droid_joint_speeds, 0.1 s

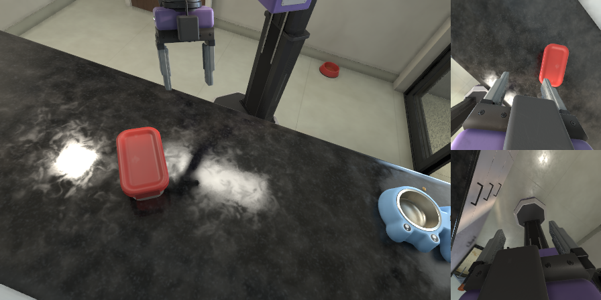R joints 135 18 82 101 98 108 -136, 358 16 1152, 0 0 -100, 0 -100 0, 94. L joints 129 -17 -54 80 54 -72 59, 556 491 1071, 5 38 -92, 99 -16 -1, 70. Torso joints 732. Camera 706 856 1404, -35 -47 -81, -89 44 13

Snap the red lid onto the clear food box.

done
